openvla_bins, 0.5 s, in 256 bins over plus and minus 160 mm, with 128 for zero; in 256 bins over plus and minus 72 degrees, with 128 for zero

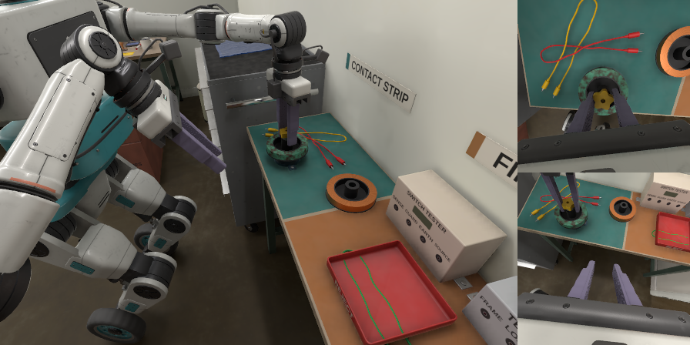R -86 -27 542, 56 53 64, 29 60 -75, 39. L 77 -97 727, 7 76 64, 43 56 -71, 37. Base. Camera 1176, -7 -76 -64

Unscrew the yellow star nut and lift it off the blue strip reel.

128 128 128 128 128 128 78 129 128 128 121 49 62 55 128 128 128
